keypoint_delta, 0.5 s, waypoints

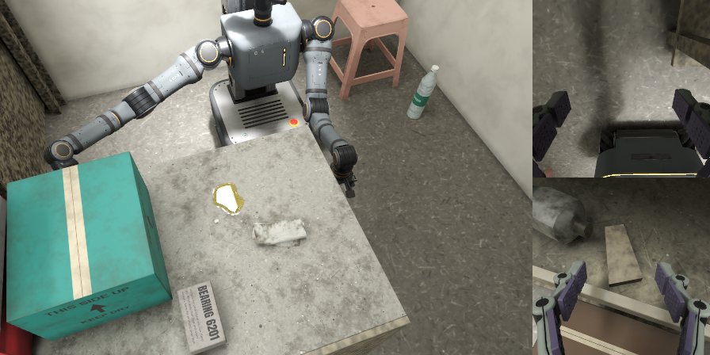R -498 1063 538, 47 62 -64, -81 0 -59, 76. L 260 1236 739, 0 100 0, -95 0 -32, 106. Camera 1590, 1 84 55, 100 -1 0

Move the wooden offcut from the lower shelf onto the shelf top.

R504510491497500498504500503 L500500500500500500500501500
